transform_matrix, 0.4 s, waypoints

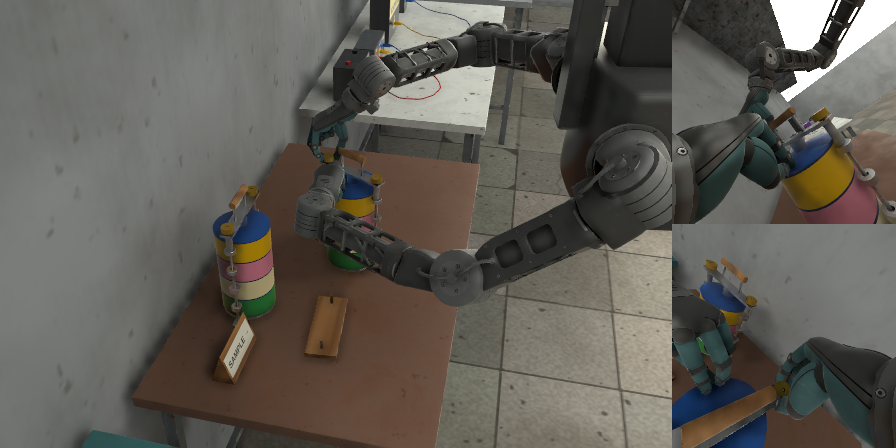R 569 -283 274, 0 0 -100, 100 3 0, 18, tips 14 31 124, 24 63 125, 6 64 125, -10 43 56. L 540 -188 235, -6 -68 -73, 7 72 -68, 0, tips 13 -47 120, 24 -49 125, 6 -54 127, -10 -41 63. Base. Camera 430 1193 1125, 7 -81 -58, -100 -8 -1
right matrix: -0.034 0.999 0.003 0.569 0.999 0.034 0.003 -0.283 0.002 0.003 -1.000 0.274; gripper: 0.018; thumb: 0.014 0.031 0.124; index: 0.024 0.063 0.125; middle: 0.006 0.064 0.125; ring: -0.010 0.043 0.056
left matrix: -0.995 0.074 -0.063 0.540 0.097 0.725 -0.682 -0.188 -0.004 -0.685 -0.729 0.235; gripper: 0.000; thumb: 0.013 -0.047 0.120; index: 0.024 -0.049 0.125; middle: 0.006 -0.054 0.127; ring: -0.010 -0.041 0.063
base: 0.000 0.000 0.000

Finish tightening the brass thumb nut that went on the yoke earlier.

right matrix: 0.082 0.997 0.002 0.567 0.997 -0.082 0.002 -0.284 0.002 0.002 -1.000 0.273; gripper: 0.003; thumb: 0.021 0.056 0.114; index: 0.021 0.050 0.121; middle: 0.006 0.052 0.120; ring: -0.010 0.044 0.055
left matrix: -0.995 0.070 -0.070 0.536 0.099 0.740 -0.665 -0.186 0.005 -0.669 -0.743 0.220; thumb: 0.015 -0.042 0.122; index: 0.023 -0.045 0.124; middle: 0.005 -0.045 0.124; ring: -0.010 -0.041 0.062
